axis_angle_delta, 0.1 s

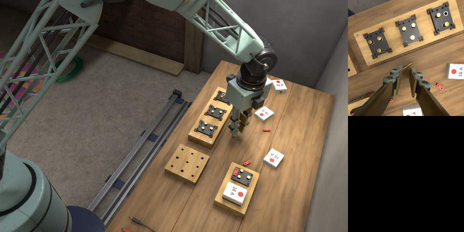R 616 -579 58, 2 1 -100, 88 -47 2, 21. Base. Camera -80 -690 886, 58 32 -75, 48 -88 0

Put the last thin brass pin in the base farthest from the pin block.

position: -0.5 0.2 0.0; rotation: 0.03 -0.01 -1.00 19.3
base: 0.0 0.0 0.0
